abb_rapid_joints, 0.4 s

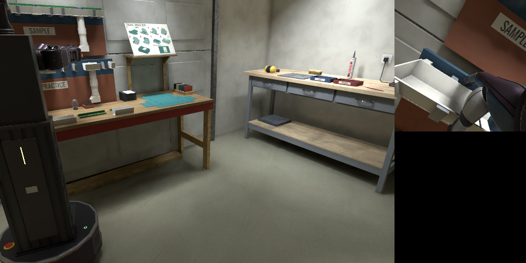R joints 90 21 -86 74 53 -48 57, 686 13 1071, 27 24 -93, 93 17 32, 81, tips 9 -21 98, 19 92 103, 4 92 105, -9 36 47, -18 35 43. Torso joints 669. Base. Camera -1419 -336 1301, 86 -35 -36, -38 -93 1
MoveAbsJ [90.3,21.1,-85.6,73.7,52.9,-48.3,57.1], vmax, fine, tool0;
g_MoveTo 80.6;
Set_thumb [9.0,-21.0,98.4];
Set_index [18.9,91.8,103.1];
Set_middle [3.7,91.7,105.0];
Set_ring [-8.8,35.6,47.3];
Set_little [-18.3,34.9,42.8];
Set_torso [669.4];
Set_base [0.0,0.0,0.0];

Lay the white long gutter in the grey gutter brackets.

MoveAbsJ [92.7,23.8,-84.3,79.9,53.6,-52.6,58.8], vmax, fine, tool0;
Set_thumb [9.3,-20.7,98.4];
Set_index [18.2,91.7,103.0];
Set_middle [3.7,92.2,104.8];
Set_ring [-9.0,35.9,47.2];
Set_little [-18.0,34.9,42.7];
Set_base [0.0,-0.1,0.0];
